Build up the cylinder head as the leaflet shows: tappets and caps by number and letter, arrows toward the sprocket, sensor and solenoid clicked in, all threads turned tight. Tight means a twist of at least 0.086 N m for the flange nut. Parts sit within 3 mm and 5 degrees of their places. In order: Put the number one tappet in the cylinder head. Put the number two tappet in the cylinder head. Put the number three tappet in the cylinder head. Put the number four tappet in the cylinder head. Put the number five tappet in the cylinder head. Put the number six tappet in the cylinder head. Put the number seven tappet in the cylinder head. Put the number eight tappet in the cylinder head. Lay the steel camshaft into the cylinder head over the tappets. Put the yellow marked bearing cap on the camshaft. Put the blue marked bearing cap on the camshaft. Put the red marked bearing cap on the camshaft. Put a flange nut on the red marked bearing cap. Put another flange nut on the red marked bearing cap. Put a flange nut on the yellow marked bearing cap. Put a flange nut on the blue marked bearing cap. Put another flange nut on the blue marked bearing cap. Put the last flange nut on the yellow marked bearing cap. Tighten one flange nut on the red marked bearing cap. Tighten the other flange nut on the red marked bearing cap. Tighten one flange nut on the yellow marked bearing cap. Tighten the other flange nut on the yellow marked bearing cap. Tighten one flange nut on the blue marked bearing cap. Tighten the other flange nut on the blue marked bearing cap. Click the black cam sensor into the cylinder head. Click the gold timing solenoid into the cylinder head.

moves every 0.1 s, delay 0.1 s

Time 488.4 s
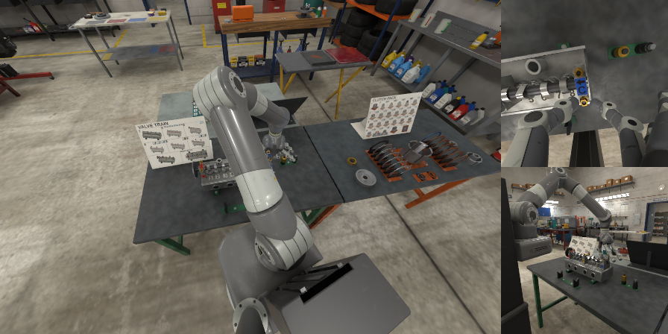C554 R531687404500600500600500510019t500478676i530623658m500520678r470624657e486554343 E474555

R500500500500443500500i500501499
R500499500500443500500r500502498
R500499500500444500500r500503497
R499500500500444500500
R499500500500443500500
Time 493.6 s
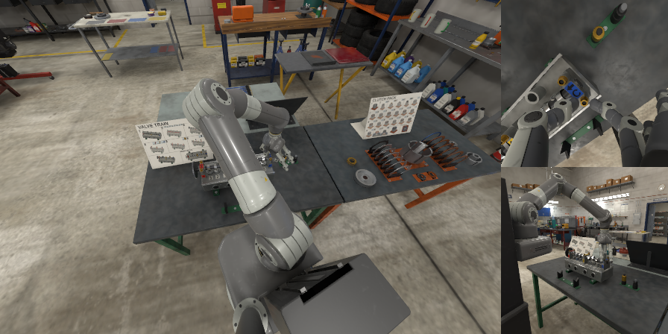C554 R531687404500600500582500442018t500478675i530622659m500520678r470620660e476562344 E474555

R501499500500477500500r500503498
R501499500500456500500
R501500500500450500500
R500502500500452500500e521486499
R499503500500453500500
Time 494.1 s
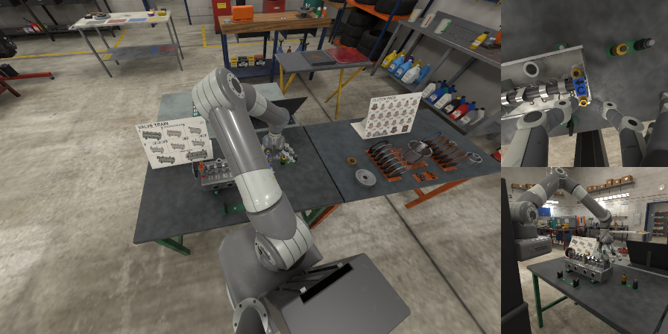C554 R531688404500600500600500503020t500478675i530624657m500520678r470624657e483556344 E474555

R500503500500456500500
R501501500500472500500
R500500500500489500500t500503500m500497500
R499500500500497500500t500504500m500496500
hold
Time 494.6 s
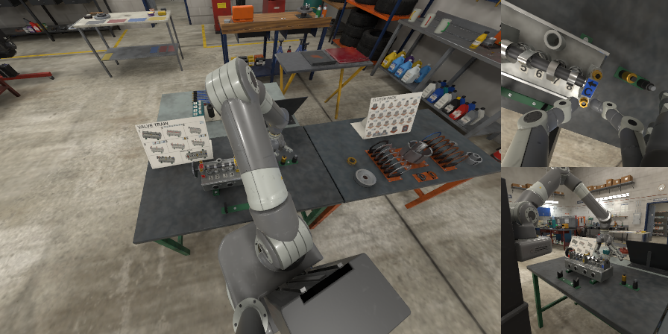C554 R531688404500600500584500554018t500478675i530624657m500519678r470624657e492551344 E474555

Rt500504500m500496500
Rt500504500m500496500
Rt500499500m500496500
Rt500501500m500499500
Rt500508497i500497503m500488495r500499501
Rt500517493i500494505m500476488r500495504
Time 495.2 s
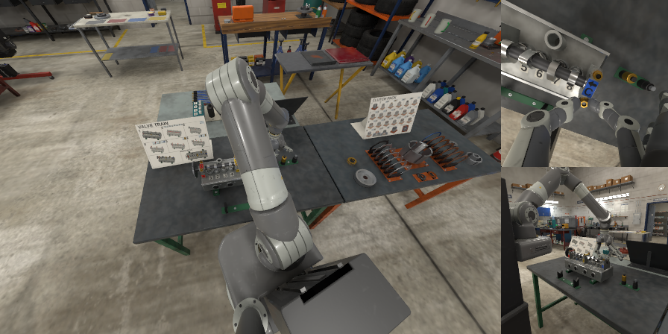C554 R531688404500600500584500554011t500481676i530624657m500515678r470624657e492551344 E474555

Rt500523489i500493506m500468482r500491507
R500500500500502500500i500492506r500492507
R500500500500514500500i500492506m500468482r500492506
R500500500500527500500i500492506r500492506
R500500500500532501500i500492505m500469483r500492505
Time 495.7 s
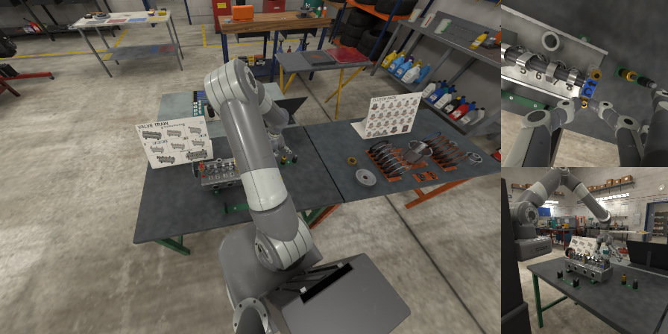C554 R531688404500600500589499546007t500483675i530615665m500513677r470615665e490552344 E474555

R500499500500533501500i500492505r500492505
R501499500500533500500i500492505r500493504e481512501
R500500500500531500500i500492505r500493504
R500500500500521500500i500492504r500494503
R501499500500510500500i500494503r500495503
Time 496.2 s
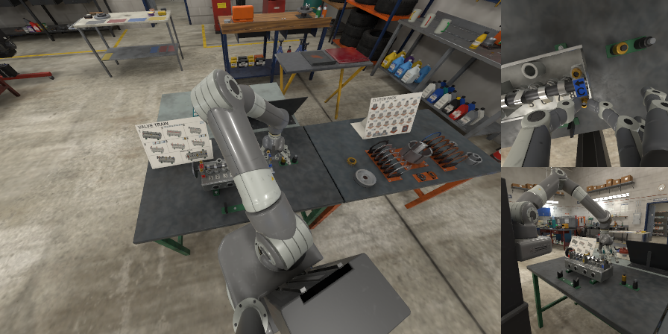C554 R531689404500600500599500486007t500483675i530603672m500513677r470603672e482558344 E474555

Ri500496502r500496502
Ri500496502r500496502
Rr500498501
hold
Rt500516493m500476488r500499500
Rt500506498i500501500m500491497r500499500
Rt500499500m500501500r500501500
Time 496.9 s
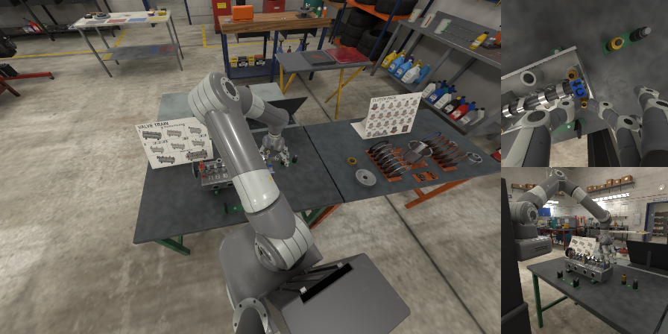C554 R531689404500600500597500478008t500483675i530595676m500514677r470596676e480559344 E474555

R500500500t500498500m500502500r500501500
Rt500497500m500503500
Rm500503500
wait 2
Rt500499500i500513493m500502500r500512493
Ri500516491m500502500r500519488
Rt500498500i500516490m500502500r500520487
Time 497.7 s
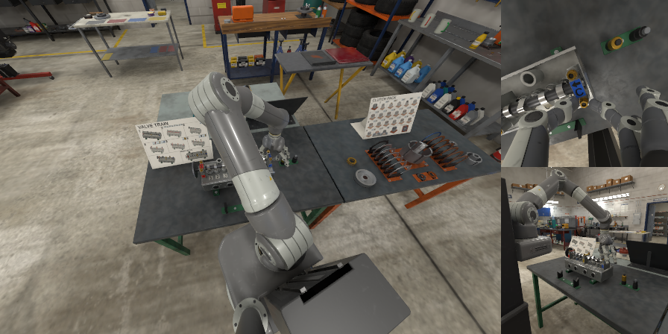C554 R531689404500600500597500477017t500479676i530602673m500519678r470603673e480559344 E474555

Ri500512492r500514490
Ri500511492m500501500r500510492
Ri500511491
Rr500505496
R501498500
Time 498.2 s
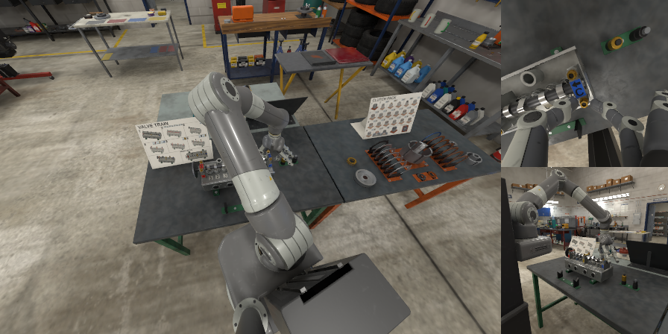C554 R531689404500600500597500477020t500477676i530621661m500520678r470623659e480559344 E474555

R502492501i500504496
R504487502500498500500t500495500i500503497m500505500
R511487507500494500500t500491500i500503497m500510500
R521491513500490500500i500504496
R532501520500485500500
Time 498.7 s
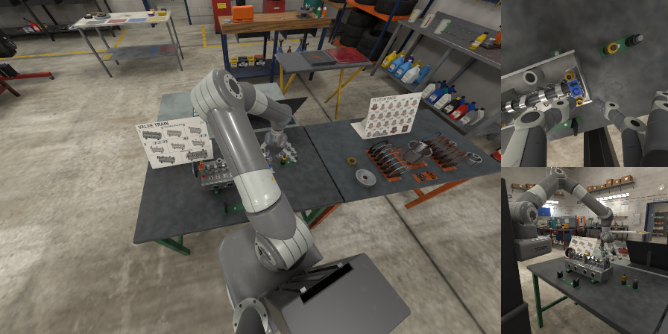C554 R535684406500600501599500483031t500472676i530622660m500526678r470624658e483556344 E474555

R541511525500481500500
R544520526500478501500
R543526526500478500500
R543528526500478500500
R542528526501478500500
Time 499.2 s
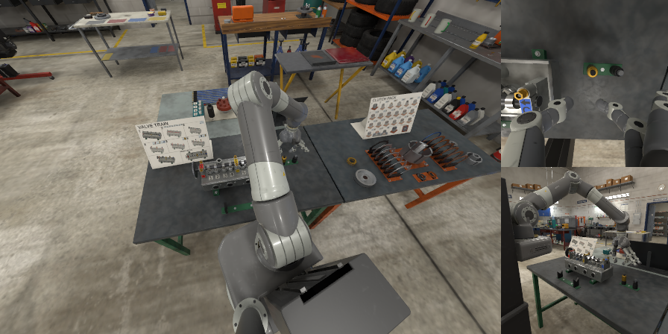C554 R557693420500600499598500522039t500468676i530622660m500530678r470624658e501565358 E474555

R541527525501478500500e538530521
R538526523501480500500e535531517
R530523518502484500500e529526512
R522520514502488500500e522520508
R512515508501493499500e513514505
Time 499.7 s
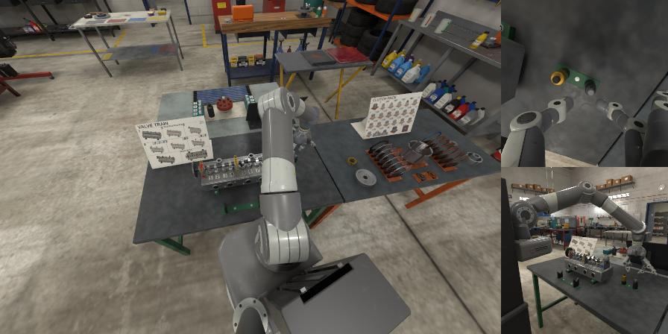C554 R577707431499600499583501556039t500468676i530622660m500530678r470624658e522581369 E474555

R505512503
R500507501
hold
hold
hold
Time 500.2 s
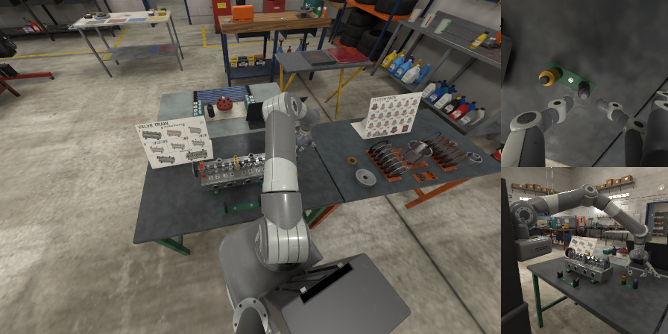C554 R579711433500600500581500559039t500468676i530622660m500530678r470624658e526586371 E474555

hold
R500508500
R500516500
R499521500
R499521500
R499518499
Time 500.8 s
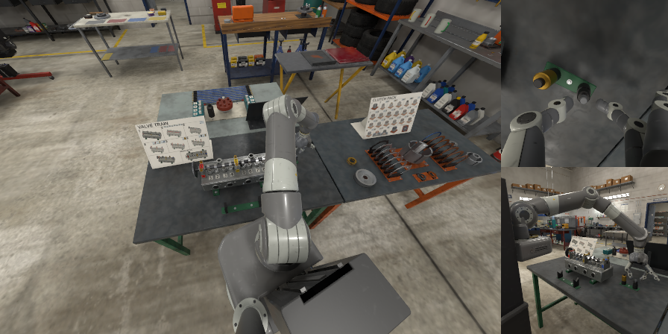C554 R579717433500600500581500559039t500468676i530622660m500530678r470624658e527590372 E474555

R500513500
R500507500
hold
hold
Rt500504500i500503497m500497500
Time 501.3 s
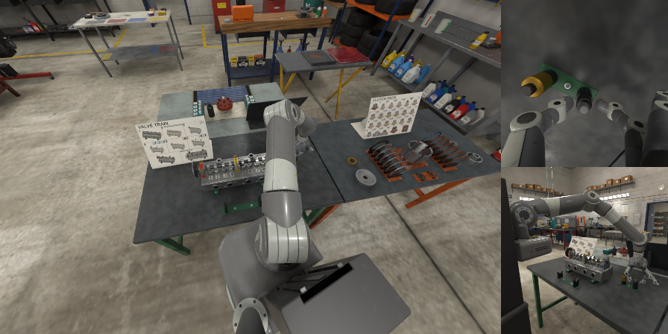C554 R579723433500600500581500559039t500468676i530622660m500530678r470624658e528594373 E474555

Rt500512500m500489500
hold
R500500500t500502499i500503497m500497499
Rt500509497i500501499m500486495r500498501
Rt500517493i500498502m500473489r500495504
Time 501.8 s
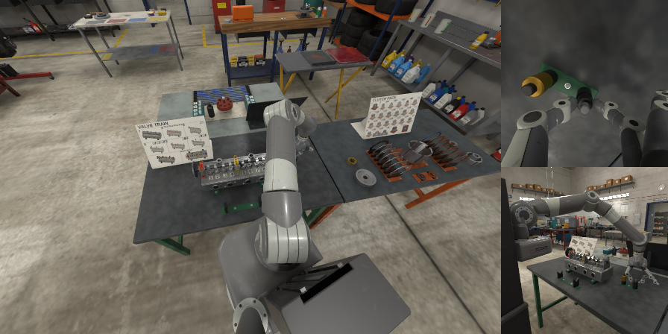C554 R579723433500600500581500559025t500476676i530621660m500524678r470624658e528594373 E474555

Rt500523491i500494505m500466485r500492507
Ri500493506m500468485r500493505
Rt500523491i500492506m500467485r500494504
Ri500494504r500495503
Ri500495503r500492505
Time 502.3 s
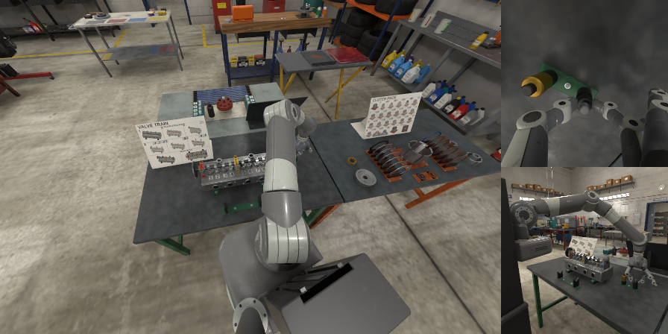C554 R579723433500600500581500559021t500477675i530613667m500521677r470612667e528594373 E474555

R500499500i500495503r500492505
R500493500i500494504r500492505
R500487500i500493504
R499483500
R499480499i500498501r500498501
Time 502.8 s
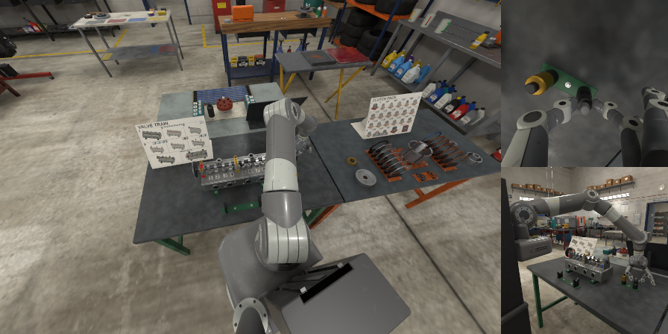C554 R579720433500600500581500559021t500477675i530604672m500522677r470602674e528592373 E474555

R498471499i500498501
R495462499
R482456496
R468455494e471465485
R457460492i500498501r500499500e465467482
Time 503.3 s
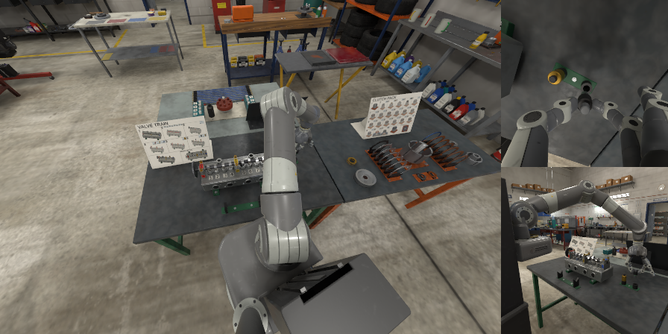C554 R575702432500600501581500559021t500478675i530600674m500522677r470600675e522579368 E474555

R450466490e464470480
R448469489e465472478
R448469490t500521491m500467485r500497501e467473476
R448470490e469476475
R448471490e471478474
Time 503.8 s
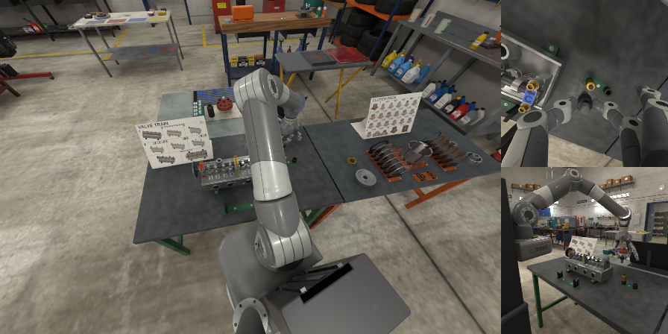C554 R549683427500600501581499559021t500478675i530599675m500522677r470598675e504561356 E474555

R445474489i500499500r500498501e472481473
R444477489e473484473
R442482488e473488475
R441487489i500497501
R440494489
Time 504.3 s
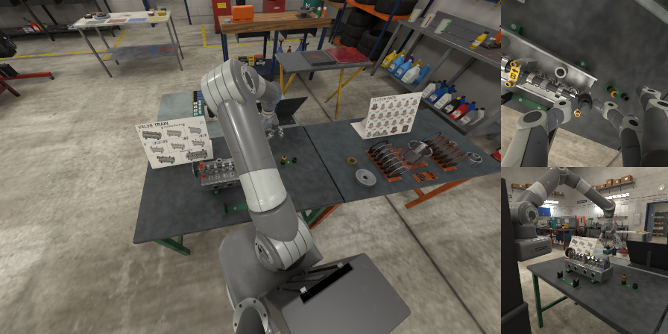C554 R519669421500600501581499559021t500477675i530598675m500522677r470595676e488550341 E474555

R440498488
R441503488
R441507488
R441510488
R442511489e474510486
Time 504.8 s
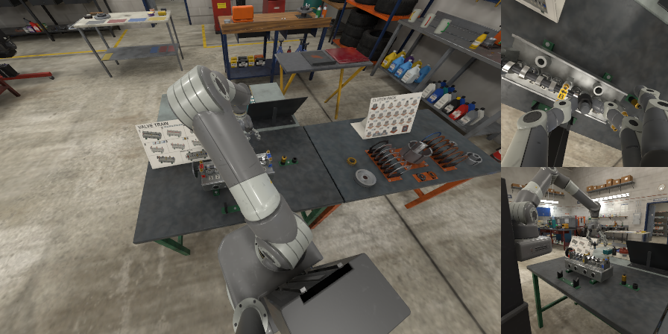C554 R486669415501600500581500559021t500477675i530595676m500522677r470595676e474550330 E474555

R443513489e474513488
R446516489e477514490
R460524492e482516496
R475529495e486517502
R489524498e491513504
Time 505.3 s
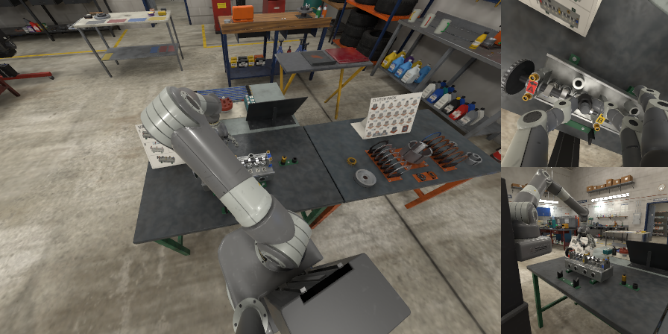C554 R457678409501600500581499559021t500477675i530595676m500522677r470595676e461557325 E474555

R497515500
R501507500
R501503500
hold
hold
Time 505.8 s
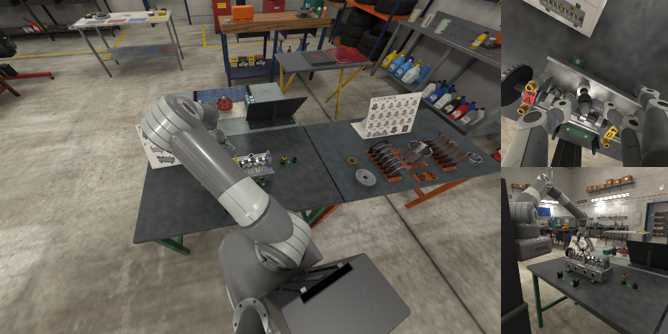C554 R454686408500600500581500559021t500477675i530595676m500522677r470595676e458562326 E474555

hold
R500504500
R499508500
R499510500
R500511500
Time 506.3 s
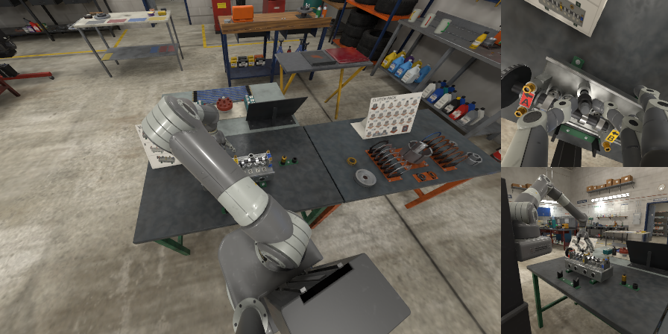C554 R454688408500600500581500559021t500477675i530595676m500522677r470595676e458563327 E474555

R500513500
R500515500
R500513500
R500510500
R501509500
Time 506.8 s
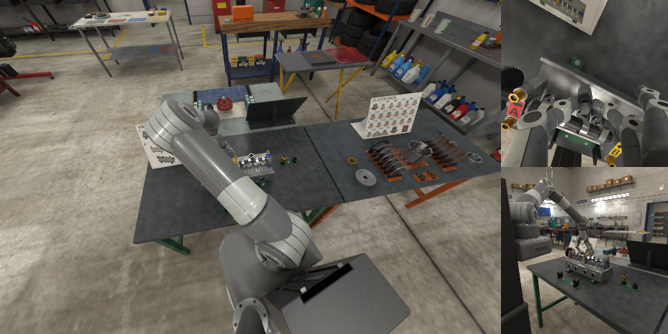C554 R453695408500600500581500559021t500478675i530595676m500522677r470595676e457567329 E474555

R501511500
R501511500500500500500
hold
hold
R500506500
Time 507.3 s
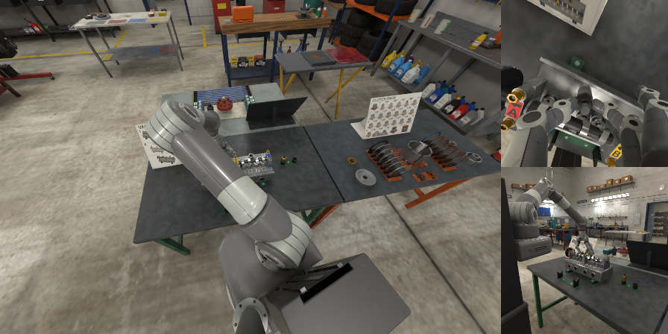C554 R453696409500600501581500559021t500477675i530595676m500521677r470595676e457567330 E474555

R500502500
R500498500
R500496500
R500496500
hold
R500496500
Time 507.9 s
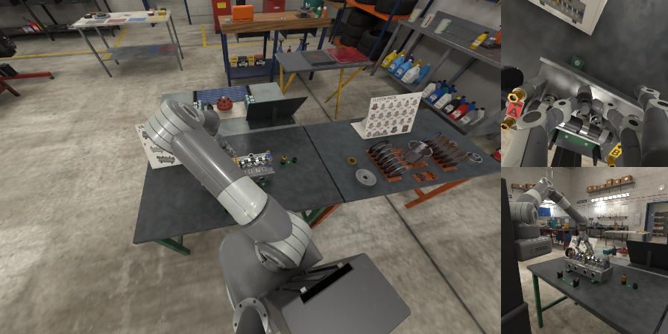C554 R454695408500600500581500559021t500477675i530595676m500521677r470595676e457566329 E474555

Rt500523490m500467484
Rt500517493m500474489
R500498500t500506498m500491497
R500499500t500499500m500501500
Rt500498500m500502500
Rt500497500m500503500
R501497500t500496500m500503500
R501492500t500495500i500514492m500504500r500515492
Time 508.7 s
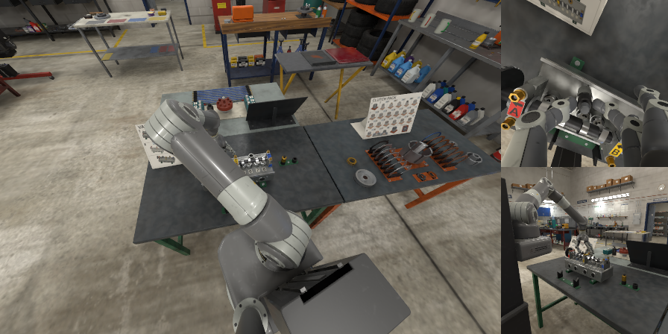C554 R453695408500600500581500559027t500474676i530595676m500524678r470595676e457566329 E474555

R500485499i500517491r500517491
R500480499t500497500i500517490r500520487
R500482500i500515490r500515489
R500488500i500513490m500501500r500513490
R500495500i500510492r500509493
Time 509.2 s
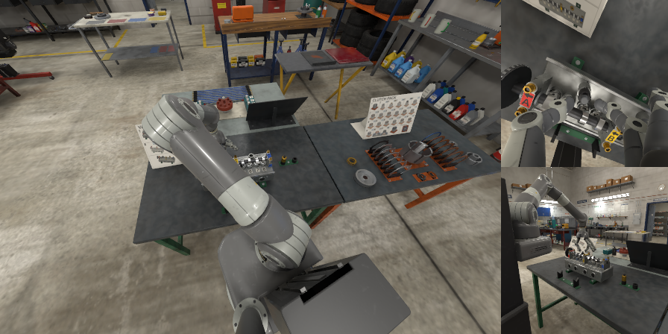C554 R454687408500600501581500559036t500469676i530614666m500528678r470615664e459562327 E474555

R500499500i500506495
Rr500502498
hold
R501499500
R501492500
R504483501t500497500m500503500
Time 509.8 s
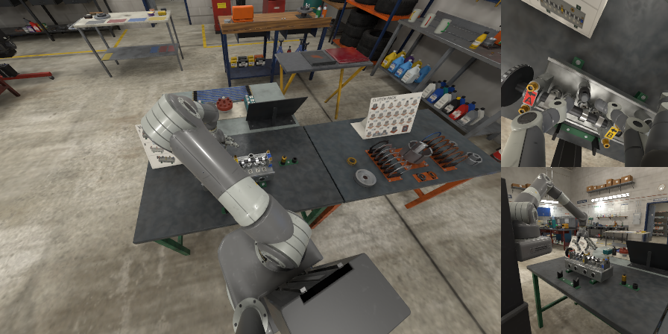C554 R454685408500600500581500559036t500469676i530624657m500529678r470624657e459561326 E474555

R515477503
R528476505
R543483509
R554492511t500499500e520491512
R558496512e520494515
